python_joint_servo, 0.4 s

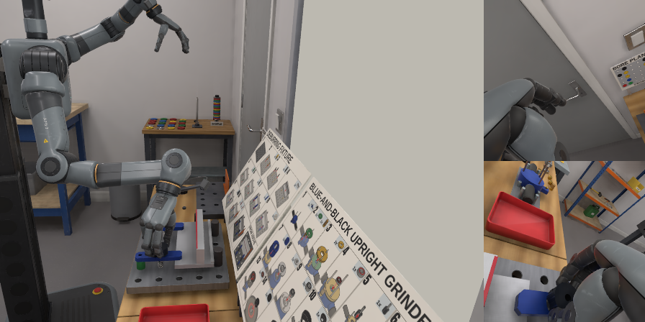R joints -2 24 23 88 -14 -108 105, 312 -622 910, -2 -1 -100, -70 -71 2, 29, tips 17 24 123, 25 68 124, 6 71 125, -14 43 57. L joints 101 57 -54 96 -100 99 -121, 512 32 1384, 0 0 -100, -100 0 0, 96, tips 17 13 122, 29 -106 123, 6 -107 125, -18 -107 121. Torso joints 780. Base. Camera 160 -1385 1412, 41 85 -32, 91 -42 4
right.servo_j([-0.037, 0.416, 0.393, 1.537, -0.241, -1.891, 1.827])
right.gripper.move(0.029)
right.move_thumb(0.017, 0.024, 0.123)
right.move_index(0.025, 0.068, 0.124)
right.move_middle(0.006, 0.071, 0.125)
right.move_ring(-0.014, 0.043, 0.057)
left.servo_j([1.759, 0.994, -0.937, 1.682, -1.752, 1.725, -2.106])
left.gripper.move(0.096)
left.move_thumb(0.017, 0.013, 0.122)
left.move_index(0.029, -0.106, 0.123)
left.move_middle(0.006, -0.107, 0.125)
left.move_ring(-0.018, -0.107, 0.121)
torso.move(0.780)
base.move(0.000, 0.000, 0.000)

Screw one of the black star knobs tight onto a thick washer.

right.servo_j([0.016, 0.404, 0.429, 1.492, -0.261, -1.959, 1.909])
right.gripper.move(0.012)
right.move_thumb(0.026, 0.056, 0.112)
right.move_index(0.024, 0.055, 0.120)
right.move_middle(0.006, 0.055, 0.119)
right.move_ring(-0.013, 0.043, 0.056)
left.servo_j([1.756, 1.004, -0.932, 1.692, -1.747, 1.725, -2.104])
